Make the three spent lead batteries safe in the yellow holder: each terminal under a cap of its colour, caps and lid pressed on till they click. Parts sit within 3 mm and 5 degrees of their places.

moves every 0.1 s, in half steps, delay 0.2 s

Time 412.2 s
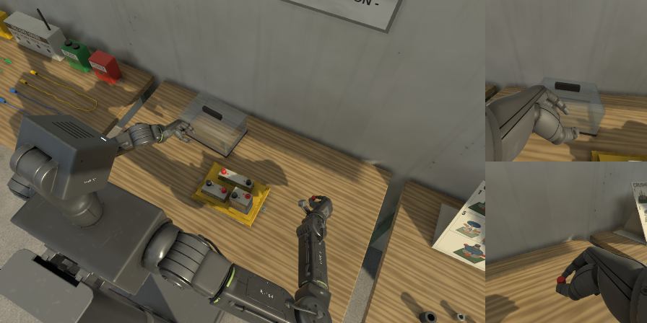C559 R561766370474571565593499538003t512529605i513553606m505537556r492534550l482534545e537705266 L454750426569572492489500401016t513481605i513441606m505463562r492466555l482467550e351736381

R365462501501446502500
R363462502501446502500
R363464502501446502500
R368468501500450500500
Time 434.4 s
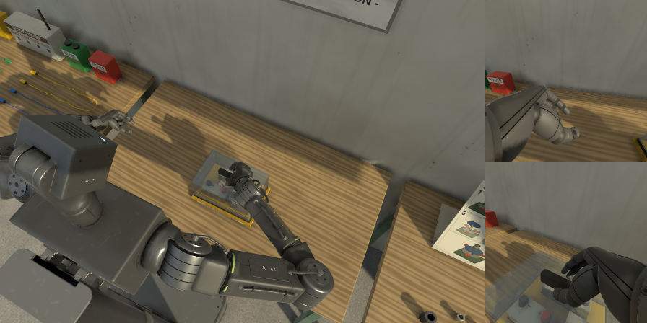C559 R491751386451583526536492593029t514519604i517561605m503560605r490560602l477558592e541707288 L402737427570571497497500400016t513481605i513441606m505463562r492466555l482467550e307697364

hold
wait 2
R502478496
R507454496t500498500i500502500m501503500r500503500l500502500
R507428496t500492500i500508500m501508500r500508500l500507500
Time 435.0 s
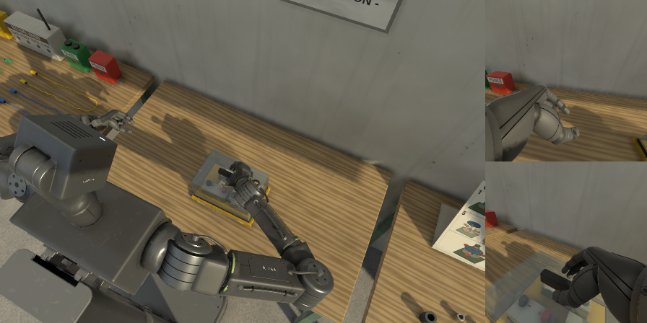C559 R491751386451583526536492593032t513517604i517562605m503561606r489562602l477564592e541707288 L402737427570571497496500400016t513481605i513441606m505463562r492466555l482467550e307697364

R504416495t500491500i500509500m500509500r500509500
R499408498l500505500
R496406500l500503500
R493418500
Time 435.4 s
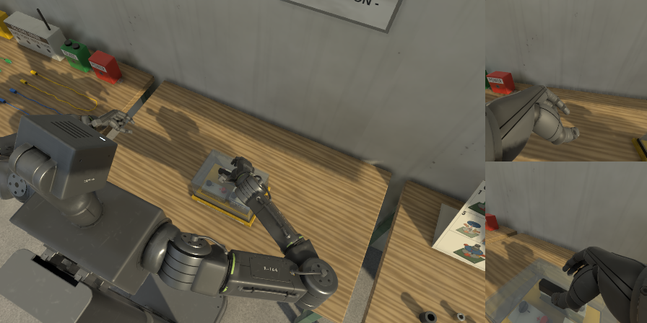C559 R492742386451583526536492593044t513511604i517568605m504568606r489568602l477570592e543703287 L402737427570571497496500400016t513481605i513441606m505463562r492466555l482467550e307697364

R494436499
R497462499
hold
hold
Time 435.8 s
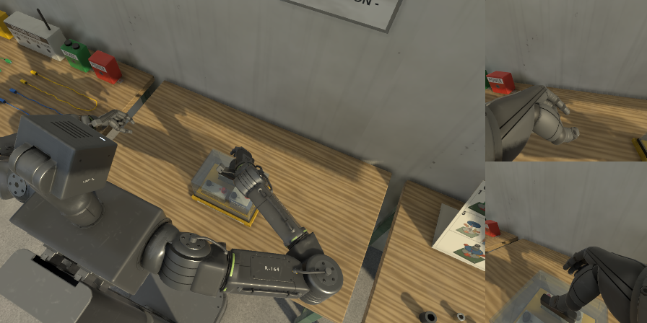C559 R491728386451583526536492593050t513508604i517571605m503571606r489571602l477573592e545698289 L402737427570571497497500400016t513481605i513441606m505463562r492466555l482467550e307697364

hold
hold
hold
hold
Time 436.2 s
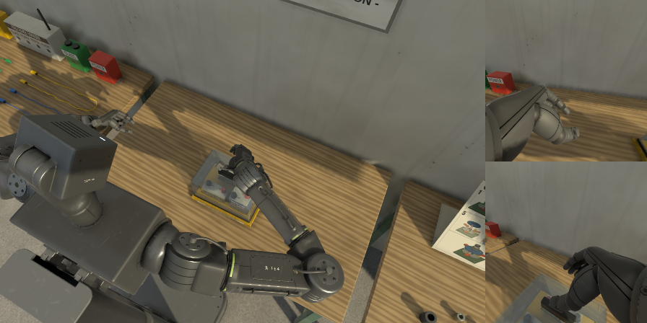C559 R491726386451583526536492593050t513508604i517571605m503571606r489571602l477573592e545697289 L402737427570571497496500400016t513481605i513441606m505463562r492466555l482467550e307697364

hold
hold
hold
hold
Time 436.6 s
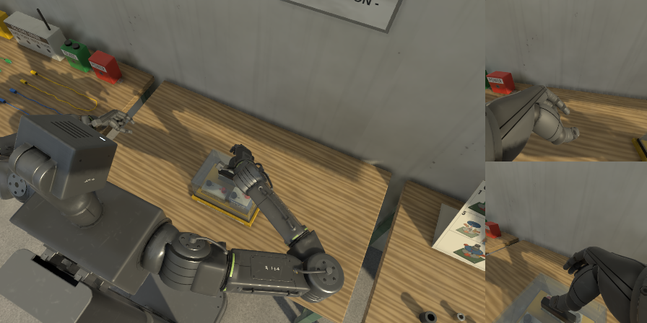C559 R491726386451583526536492593050t513508604i517571605m503571606r489571602l477573592e545697289 L402737427570571497496500400016t513481605i513441606m505463562r492466555l482467550e307697364

hold
hold
hold
hold
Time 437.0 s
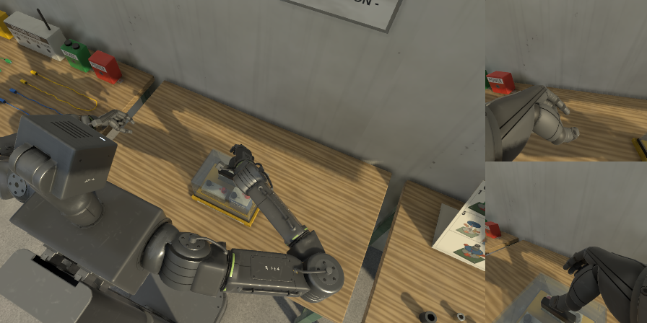C559 R491726386451583526536492593050t513508604i517571605m503571606r489571602l477573592e545697289 L402737427570571497496500400016t513481605i513441606m505463562r492466555l482467550e307697364

done
